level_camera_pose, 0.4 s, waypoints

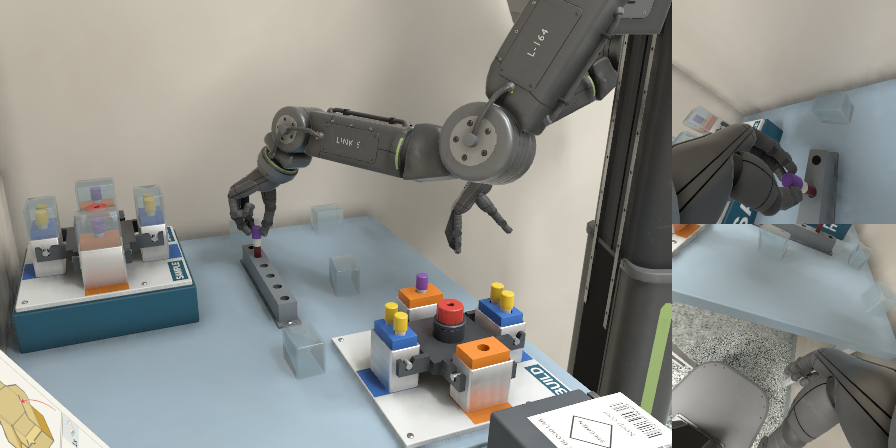R 272 449 1083, 38 90 -22, -92 39 0, 81, tips 13 -10 103, 18 89 104, 3 90 105, -11 90 102, -24 88 86. L -134 381 966, 0 100 0, 91 0 -41, 12, tips 13 -25 105, 20 -50 105, 6 -50 106, -8 -34 55, -18 -33 50. Base. Camera 1287, 0 36 93, 100 0 0
R568612521538590478408539500081t500500500i500500500m500500500r500500500l500500500 L467595492500600500591500459012t500500500i500500500m500500500r500500500l500500500 B500500500

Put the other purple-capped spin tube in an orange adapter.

L467595491500600500591500459000t501489497i499504498m499505498r500500497l500500498
